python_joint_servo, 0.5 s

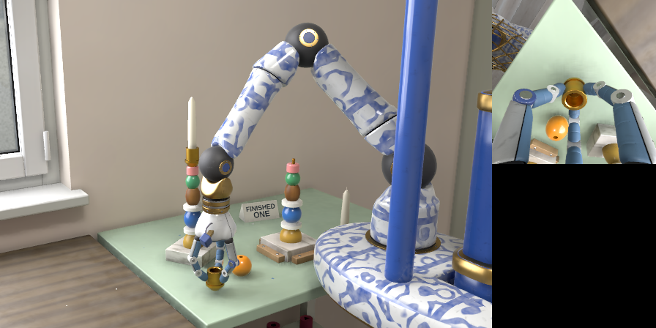R joints -25 40 39 117 -42 37 77, 288 341 48, 1 0 -100, 97 26 1, 30, tips 0 -23 146, 21 12 146, -19 11 147. Torso joints 539. Base. Camera -719 966 613, 79 -55 -26, -57 -82 1
arm.servo_j([-0.434, 0.695, 0.675, 2.043, -0.738, 0.650, 1.349])
arm.gripper.move(0.030)
arm.move_thumb(0.000, -0.023, 0.146)
arm.move_index(0.021, 0.012, 0.146)
arm.move_middle(-0.019, 0.011, 0.147)
torso.move(0.539)
base.move(0.000, 0.000, 0.000)

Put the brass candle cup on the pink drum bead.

arm.servo_j([-0.067, 0.480, 0.921, 2.128, -0.549, 0.780, 0.969])
arm.gripper.move(0.015)
arm.move_thumb(0.000, -0.004, 0.137)
arm.move_index(-0.002, -0.001, 0.133)
arm.move_middle(0.004, -0.003, 0.132)
